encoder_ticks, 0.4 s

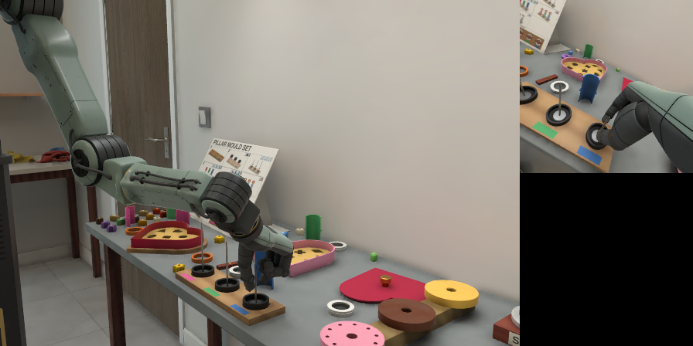R joints 92 27 63 42 -93 -69, 208 -520 868, 11 25 -96, 96 -29 4, 6, tips 19 38 149, 21 74 151, 8 53 90, -13 49 80. Torso joints 745. Base. Camera -575 -1049 1262, 82 55 -17, 55 -83 -1
3097,2355,2770,2523,990,1263,6,19,38,149,21,74,151,8,53,90,-13,49,80,745,0,0,2048

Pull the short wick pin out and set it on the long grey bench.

3097,2354,2771,2523,990,1263,0,19,45,149,22,65,151,8,53,90,-13,49,80,745,0,0,2048
